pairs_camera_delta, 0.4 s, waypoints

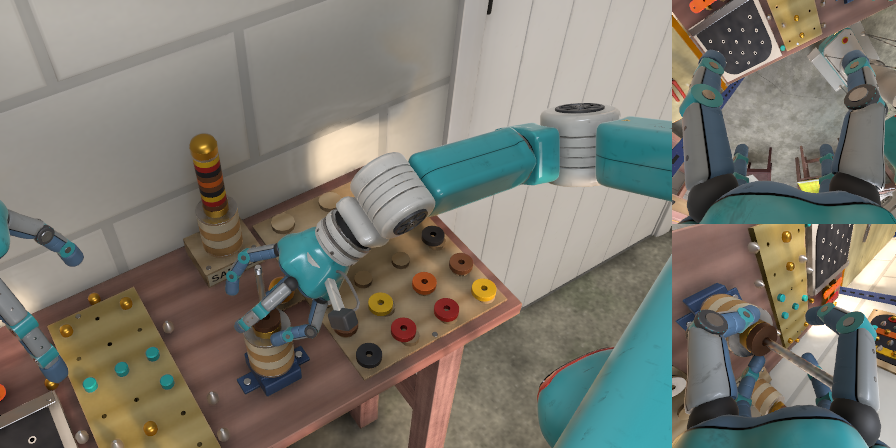R -92 100 846, -70 61 37, -66 -75 -2, 62, tips 0 -39 123, 36 0 122, 0 36 122, -40 0 123. L -254 67 544, 2 67 74, 61 -60 52, 126, tips 0 73 123, 73 0 123, 0 -73 123, -73 0 123. Camera 819, -2 -67 -74

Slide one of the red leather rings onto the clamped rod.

R: position x=+132 y=+2 z=+60 rotation rx=+0.1 ry=+4.8 rz=+5.1 grip=+1 thumb thumb_x=+0 thumb_y=+0 thumb_z=+0 index index_x=+1 index_y=+0 index_z=+0 middle middle_x=+0 middle_y=+1 middle_z=+0 ring ring_x=+1 ring_y=+0 ring_z=+0 | L: position x=+0 y=+0 z=+0
